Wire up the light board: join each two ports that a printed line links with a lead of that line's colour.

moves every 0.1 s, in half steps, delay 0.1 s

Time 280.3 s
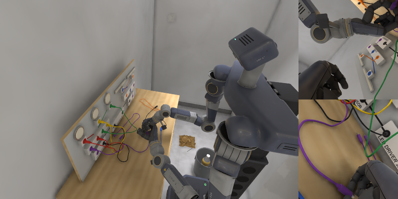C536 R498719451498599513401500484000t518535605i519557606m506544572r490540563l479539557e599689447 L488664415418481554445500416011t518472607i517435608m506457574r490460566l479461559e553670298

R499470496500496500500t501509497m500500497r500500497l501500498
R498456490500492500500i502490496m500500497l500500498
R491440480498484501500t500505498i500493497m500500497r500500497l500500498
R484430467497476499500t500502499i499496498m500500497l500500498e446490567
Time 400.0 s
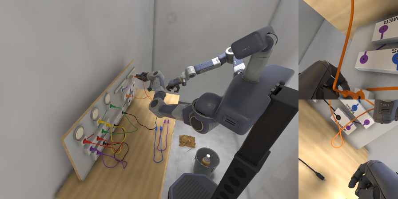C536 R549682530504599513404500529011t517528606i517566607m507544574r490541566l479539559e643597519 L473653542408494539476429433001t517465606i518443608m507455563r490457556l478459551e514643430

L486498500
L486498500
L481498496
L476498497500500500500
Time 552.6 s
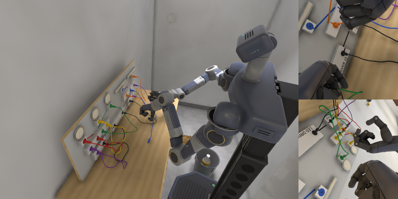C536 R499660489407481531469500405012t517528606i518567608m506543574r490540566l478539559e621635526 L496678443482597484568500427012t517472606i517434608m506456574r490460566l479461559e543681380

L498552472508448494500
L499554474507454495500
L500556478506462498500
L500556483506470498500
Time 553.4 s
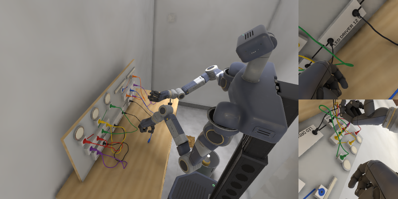C536 R499660489407481531469500405011t517528606i518566608m506543574r490540566l479539559e620635526 L496702435497599487596500474012t517472606i517434608m506456574r490460566l479461559e555687372

L502510499
L502502499500500500500
hold
L501500497
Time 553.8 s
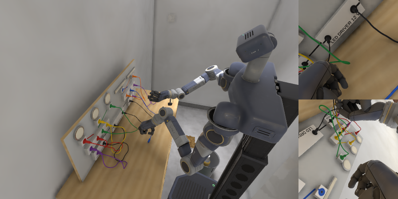C536 R499660489407481531469500405011t517528606i518566608m506543574r490540566l479539559e620635526 L496704435496599487597500474012t517472606i517434608m506456574r490460566l479461559e556687371

hold
L503502493500502500500
L506504488500504500500
L511506480500506500500
L513508474500508500500
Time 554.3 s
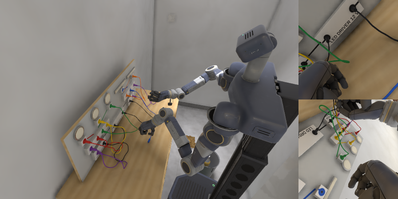C536 R499660489407481531469500405011t517528606i518566608m506543574r490540566l479539559e620635526 L497705434496599486596500473012t517472606i517434608m506456574r490460566l479461559e557687370

L513518474500508500500
L513532476500508500500
L510540483500506500500
L503542491
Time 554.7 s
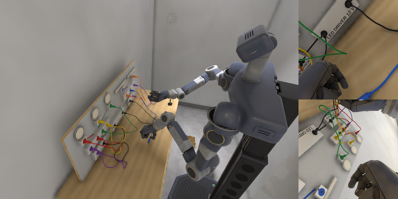C536 R499660489407481531469500405011t517528606i518566608m506543574r490540566l479539559e620635526 L500710429495599486594500466012t517472606i517434608m506456574r490460566l479461559e565688363

L501538497
L501530497t500499500i500502500
L502520499t500495500i501505500
L501512497
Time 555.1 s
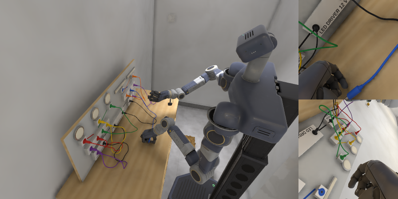C536 R499660489407481531469500405011t517528606i518566608m506543574r490540566l479539559e620635526 L500718428495599486594500466011t517472606i517435608m506456574r490460566l479461559e567688361

Li500505500
L503504498i500504500
Lt500499500i500504500
Lt500498500i500504500
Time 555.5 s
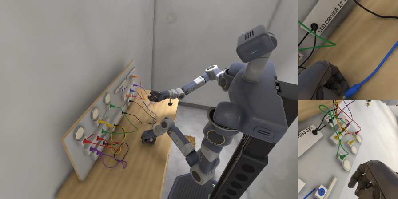C536 R499660489407481531469500405011t517528606i518566608m506543574r490540566l479539559e620635526 L500719428495599487594500466004t517467606i518440607m506456574r490460566l479461559e568688361

Lt500497500i500504501
Lt500499499i500501500
L503498498t501495497i501505497m500500497r500500498l500499498
L503492498t502491495i502508495r500500497l501500497
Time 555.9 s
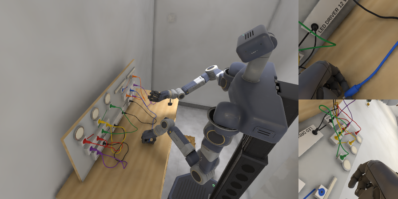C536 R499660489407481531469500405011t517528606i518566608m506543574r490540566l479539559e620635526 L499719428495599487594500466002t517466607i518442608m506456574r490460566l479461559e568688361

L502478499500504500500t501491495i502509495m500500497l501499497
L499466503501508502500t501490496i502509496m500500497r500500497l501499498
L497454509502514499500m500500497r500500497l501500498
L497444517502522499500i501510495m500500497l500500498
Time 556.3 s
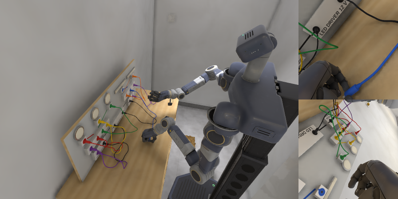C536 R499660489407481531469500405011t517528606i518566608m506543574r490540566l479539559e620635526 L500714429494599487593500462000t518464605i520443607m507456570r490460562l479460556e566688363

L494440523502532499500m500500497r500500497l500500498
L493438532503540498500m500500497l500500498
L490438538503548498500m500500497r500499497l500499498
L490440541503552498500
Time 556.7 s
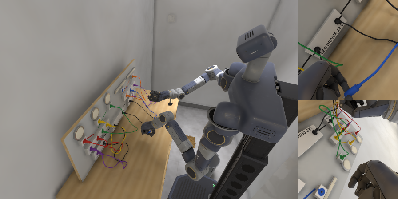C536 R499660489407481531469500405011t517528606i518566608m506543574r490540566l479539559e620635526 L498702434493599490582500443000t518464606i518443608m507456566r491460559l479460554e561688366

R502500489500498500500 L490440541503554498500m500499498l500499498
R502502479500496500500 L490440541503554498500m500499498r499499499
R503504462500492500500 L488442542502554496500
R502506443500486500500 L488442542502554496500
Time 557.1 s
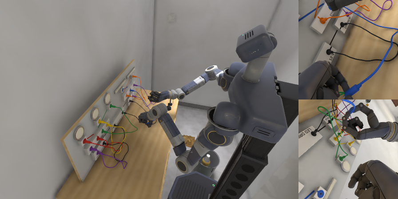C536 R499660487406481529470500405011t517528606i518566608m506543574r490540566l479539559e620635526 L496689444492600495553500415000t518464606i518443608m507455563r490459557l479459551e548685374

R501508424501482502500 L490442541502552496500r500499499l500499500
R500510410501478502500 L490444538502550496500
R502508411500478500500e459510494 L491452533502544496500
R501508424500482500500 L494460526501536497500
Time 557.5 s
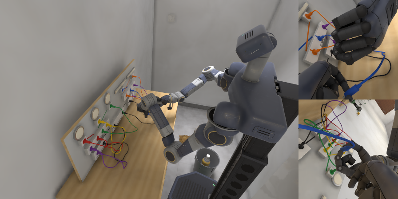C536 R499662472403480517483500402011t517528606i518566608m506543574r490540566l479539559e613636526 L493677454493600498517500401000t518464606i518443608m507455563r490458556l478458551e533676383

R502506443500486500500 L498470518501526497500
R503502462500490500500 L499480513502516499500
R502500479500494500500 L499490506502508499500
hold
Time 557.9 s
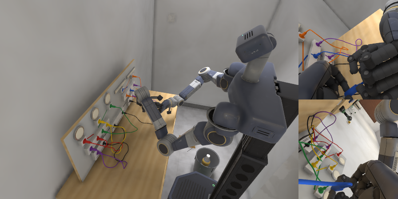C536 R499664458402481506494500400011t517528606i518566608m506543574r490540566l479539559e607638524 L492670459495600500495500400000t518464606i518443608m507455563r490458556l478458551e525669388

hold
hold
hold
R502500499
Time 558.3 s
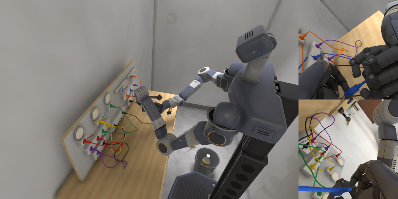C536 R499664458402481505495500400011t517528606i518566608m506543574r490540566l479539559e607638524 L492670459495600500494500400000t518464606i518443608m507455563r490458556l478458551e525669388

hold
R500500500
hold
hold
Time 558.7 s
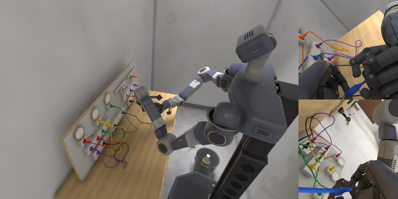C536 R499664458402481505494500400011t517528606i518566608m506543574r490540566l479539559e606637524 L492670459495600500495500400000t518464606i518443608m507455563r490458556l478458551e525669388

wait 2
R501502497
R501504497501498502500
R499506498501496502500
R499508498t500504500i500495500
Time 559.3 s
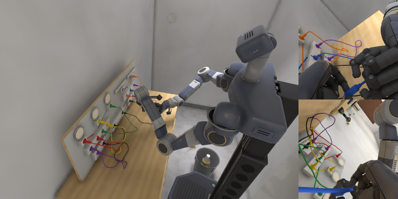C536 R499665458402480504495500400011t517528606i518566608m506543574r490540566l479539559e605637524 L492670459495600500495500400000t518464606i518443608m507455563r490458556l478458551e525669388

R499506498500498500500t500505500
R499504498500498500500i500495500 Lt501491496i502511493r500499499
Ri501494500
R501500497i501494500
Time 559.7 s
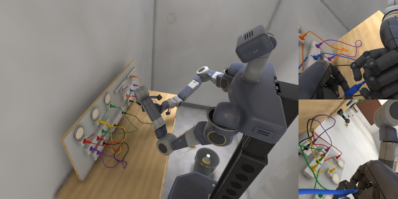C536 R498666458402480503497500400004t517533606i518561608m506543574r490540566l479539559e604636524 L492670459495600500495500400000t518464606i518443607m507455563r490457556l478458551e525669388

Rt500502500i501494499
Rt500503500i501494499
Rt500503500i500495499
Rt500503500i499500500
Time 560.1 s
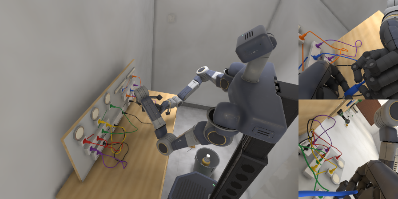C536 R498666458402480503497500400000t517535606i519555608m506543574r490540566l479539559e604637524 L492670459495600500495500400000t518464606i519443607m507455563r490457556l478458551e525669388

Rt500499499i500499499
Rt501503497i501495497m500500498r500500499l500500499
Rt501507496i502490495m500500497r500500497l500500497
Rt501510495i502489494m500500497
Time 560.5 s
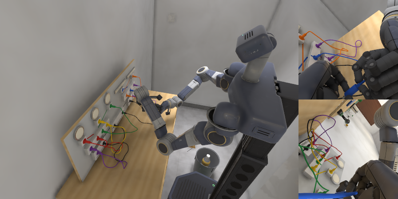C536 R498666458402480503497500400000t518536606i519554608m506543574r490540566l479539559e604637524 L492670459495600500495500400000t518464606i519443607m507455563r490457556l478458551e525669388

Rt501510495m500500497r500500497
Ri502489493m500500497r500500497l501501498
Rt501511494m500500497l501501498
Rm500500497r500500497l501501498
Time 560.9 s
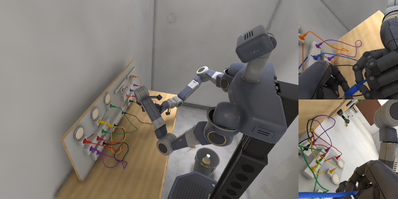C536 R498666458402480503497500400000t518536606i519553608m506543569r490540561l479540556e604637524 L492670459495600500495500400000t518464606i519443607m507455563r490457556l478458551e525669388

Rm500500497r500500497l500500498 L501498497t501493497i502510493
L499500498t501492497i503511493
Rm500500497r500501497l500500498 Lt501494498i502508495
L498498497t500498499i499503498
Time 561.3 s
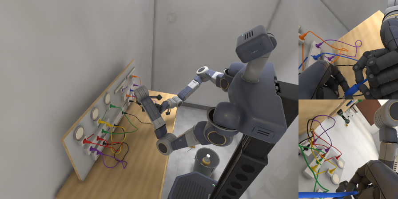C536 R498666458402480503497500400000t518536606i519553608m506543566r490540559l479540553e604637524 L492670459495600500495500400000t518464606i520443607m507455563r490457556l478458551e525669388

Lt499501499i494499500
Rt501509495i502490494m500501498r499501499l500501499 Lt499502499i497498500
Rt501510494i502489493 L501496497t500503500i499497500
Rt501507497i502492496r499501499 L499490498t500504501i499496500
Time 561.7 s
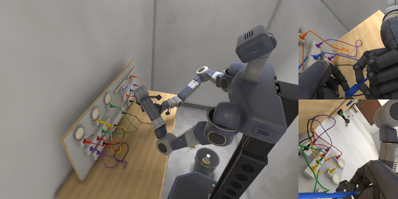C536 R498666458402480503497500400000t518536606i519553608m506544563r490541557l479541552e604637524 L491670459495600500495500400004t518466606i518441608m507455563r490457556l478458551e525669388

Rt500505497i500493496m500501499r500502499l500501499 L497484499t500508501i499490500m500501505r500502504l501502502
L494476499t499506500i499491500m500501506l500501503
Rt501506497i500493496 L493468497t500501500i500498500m500500506r500502507l501502505
R497496502504500499500 L493472497t500498500m500500506r500500504l500501503
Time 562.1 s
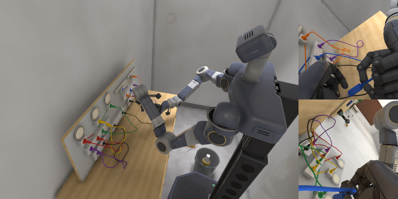C536 R498666458402480503497500400000t517536606i519552608m506545562r490543556l478542551e604637524 L490667459495600500495500400014t518473606i517432608m507456567r490459559l479459553e523667389

R489492512510502498500i501494497 L494480495500498500500t500498500m500500505r500500502
R479484526517506496500 L493482486500492500500m500501504r500500502l500500502
R470478538524508493500 L490480475500484500500
R461472552532512490500t500506497 L485480461501474502500r500500502
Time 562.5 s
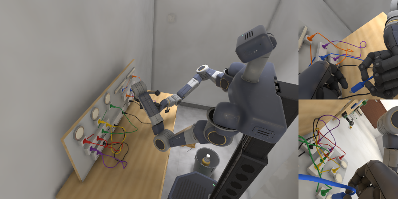C536 R495665462402481503495507400000t518536606i519552608m506545562r490543555l478542551e603633525 L488662458495600500497500400011t518472606i518434608m507456573r490459563l478460556e521664390

R453466562537514487500 L484482453501466502500r500500502l500500502
R445464565539514485500e478428503 L487490450500466500500
R440466564539516485500 L489496452499468498500
R440472557532514487500t501507497 L492500464500476500500
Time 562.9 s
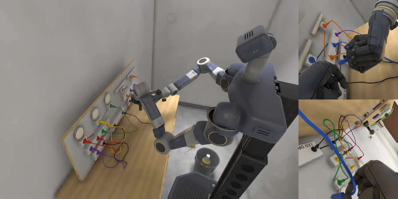C536 R483658477401490510487537408000t517536606i519552609m506545562r490543556l478542551e599615527 L485659448495600499522501403011t517471606i518434608m507457574r490459565l478460559e522667386

R444478546523510491500t501508496i502493495 L496500476498486501500
R451484531515508494500t501507497i502494496 L499500488498492501500
R460492520509506496500t501506497i501494496
R475496510i498493496
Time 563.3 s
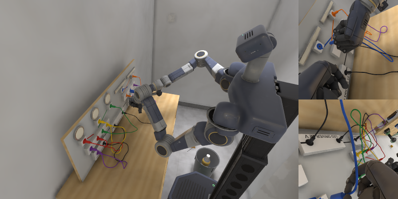C536 R471654486401494516484553417000t518536607i522552609m506545562r490543556l478542551e589604523 L483659444495600498533500406011t517471606i518434608m507457574r490459566l478460559e523668385

R486496505500500500500t501507497
R496498501i500493495
R499498498
Rt501506497i501494496
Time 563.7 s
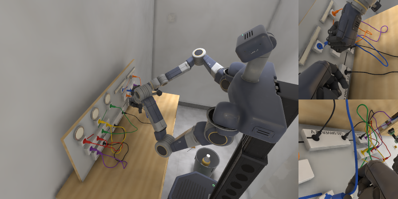C536 R468653488401494516484553417000t517536607i519552609m506545562r490543556l478542551e587602521 L484659444495600498533500405011t517471606i518434608m507457574r490459566l478460559e523668385

hold
hold
hold
hold
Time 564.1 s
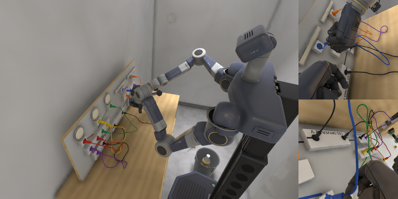C536 R468654488401494516484553417000t517536607i519552609m506545562r490543556l478542551e587602521 L484659444495600498532500405011t517471606i518434608m507457574r490459566l478460559e523668385

R505500497
hold
hold
hold
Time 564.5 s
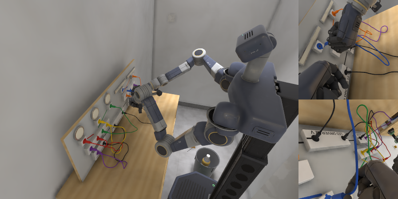C536 R468654487401494516484553417000t517536607i519552609m506545562r490543556l478542551e587603521 L484659444495600498532500405011t517471606i518434608m507457574r490459566l478460559e523668385

hold
R496498498504490512500
R492498498505480521500
R488500501503484515500
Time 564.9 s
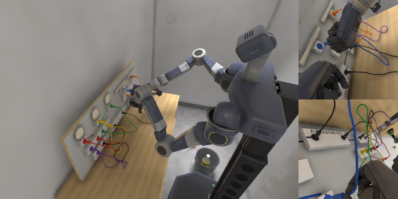C536 R467653487401488511485553417000t517536607i519552609m506545562r490543556l478542551e585603521 L484659444495600498532500405011t517471606i518434608m507457574r490459566l478460559e523668385

R486498500
R486498500501500502500
R488498501
R488500501
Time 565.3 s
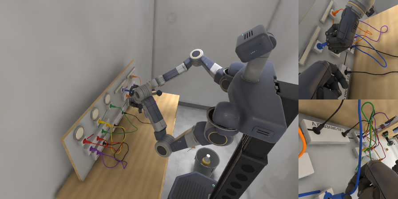C536 R464653488401484506486553417000t517536607i519552609m506545562r490543556l478542551e583603519 L483659444495600498532500405011t517471606i518434608m507457574r490459566l478460559e523668385

R486498505
R486498505
R483496507t501507497
R481496508t501508497i501492496
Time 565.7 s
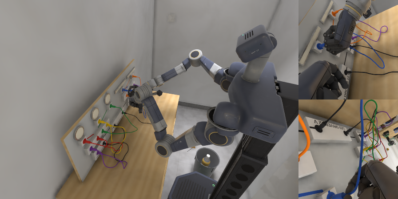C536 R462653488401484506486553417000t517536606i519552608m506545562r490543556l478542551e580603517 L484659444495600498532500405011t517471606i518434608m507457574r490459566l478460559e523668385

R478496510t502509496i502491495
R477496509t502510495i502490494
R475494510t502512495i502489494
R479496508t502513494i502488494
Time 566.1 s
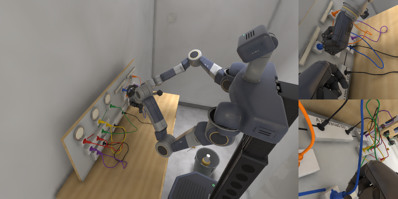C536 R460653489401484506486553417000t517536606i519552607m506545562r490543556l478542551e578603516 L484659444494600498532500405011t517471606i518434608m507457574r490459566l478460559e523668385

hold
hold
hold
R490498507
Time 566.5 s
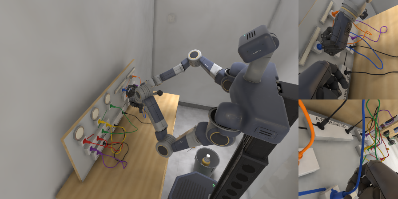C536 R459653489401484506487553416000t517536606i520553607m506545562r490543556l478542551e577603515 L484659444494600498532500405011t517471606i518434608m507457574r490459566l478460559e523668385

R497498502
R502500499
R506498498
R506498498
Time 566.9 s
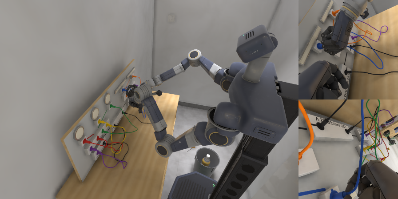C536 R459653489401484506486553417000t517536607i520552608m506545562r490543556l478542551e578603516 L483659444495600498533500405011t517471606i518434608m507457574r490459566l478460559e523668385

hold
Rt502512493i502489492
Rt502509495i501492494
Rt502508496i501493495
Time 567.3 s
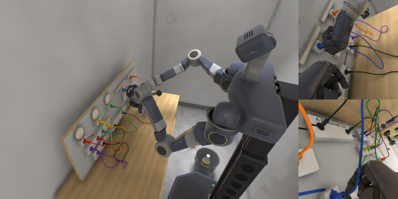C536 R460653489402484506486554417000t516536607i519552609m506545562r490543556l478542551e579603517 L483659444495600498533500405011t517471606i518434608m507457574r490459566l478460559e523668385

Rt501507496i501494496
R505498497t501503498i500499498m500500502r500499502l500499501 L507498493
Rt500493500i499513500m500498507r500497503l501499503e502510503 L513496484
R508500497t499483500i497523499m500499507r500498508l501498505 L524494471
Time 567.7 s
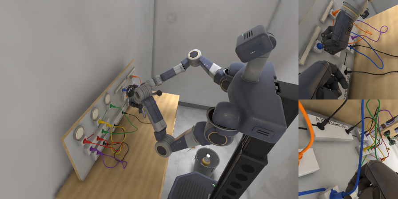C536 R460653489402484506486554417000t517536607i519552608m506545563r490542557l478542551e579603517 L484659443495600498532500405011t517471606i518434608m507457574r490459566l478460559e523669384

R508500497t498482501i497523500m500499509r500498508l501498507 L535494459
R511498495t498487500m500500506 L548492442
R519498492t499495500r500500502l500499504 L559490430e507518461
R532500487m500500502r500500502 L561488426e485510423
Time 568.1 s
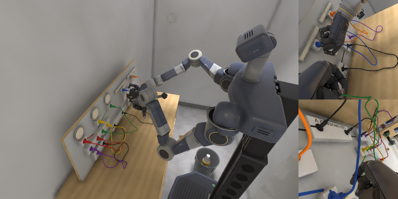C536 R462653488402484506486554417027t515518607i516576608m506543573r490540565l479539558e582604519 L493657433494600499532501405011t517471606i518434608m507457574r490459566l478460559e526673379

R544500479t501499500 L561490426e473498395
R558502472r500500501 L555492432e475490398
R574504463t501501499i500498500 L549494444e485488418
R587500464t502512499i501490500 L536494460e492490442
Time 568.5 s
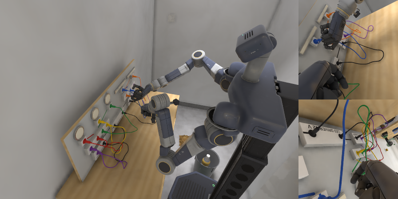C536 R472654483402484506486554417028t516517607i516577608m506543574r490540566l479539560e593609524 L505656418494600499533501405011t517471606i518434608m507457574r490459566l478460559e522672358

R593494469t500503499i500498499 L523496474e494492463
R599486478t500499500i500499500 L512498486e496494481
R603478487t501504500i501495500
R605470497t501507500i501495500 L502498499
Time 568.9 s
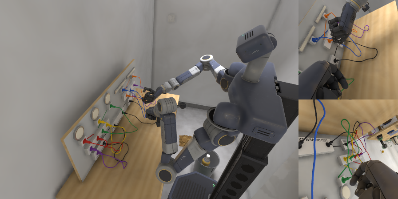C536 R493652478402484506486554417023t516520607i517573608m506543574r490540566l479539560e614616529 L509655413494600498533500405011t517471606i518434608m507457574r490459566l478460559e522671353

R606468505t500502500i500495500
R593470508t500502500i500497500
R576474508i500498500
R555480506
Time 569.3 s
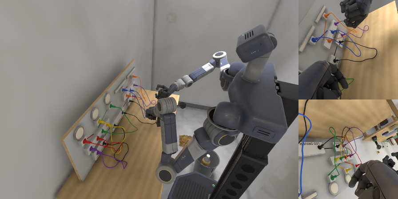C536 R514645479402484506486554417014t517526607i517566608m506543574r490540566l479539560e633603528 L509655413495600498532500405011t517471606i518434608m507457574r490459566l478460559e521671353

R537488504t500501499i500497499m500500499
R518494502t500499500i500499500m499500500
Rt500501500m500501500
Ri500501500m500500501
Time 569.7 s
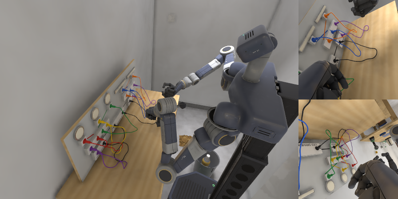C536 R521643480402484506486554417012t517527606i518565607m506543574r490540566l479539560e637598526 L509655413495600498532500405011t517471606i518434608m507457574r490459566l478460559e521671353

R502498499
hold
hold
R502500499
